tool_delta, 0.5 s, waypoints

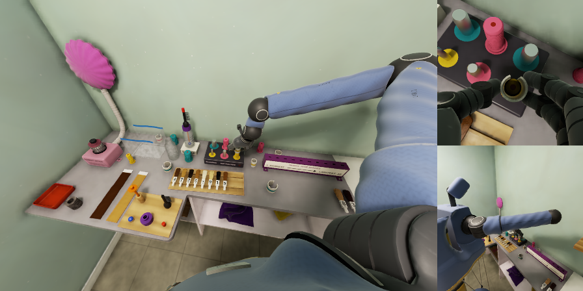R 109 608 603, -12 86 49, 96 -2 27, 26, tips 0 -22 176, 15 26 177, -15 27 177. Head -19 44. Camera 756, 0 70 72, 100 0 0

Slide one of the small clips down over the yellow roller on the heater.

R477500540500500500480t500509497i500493498m500493498
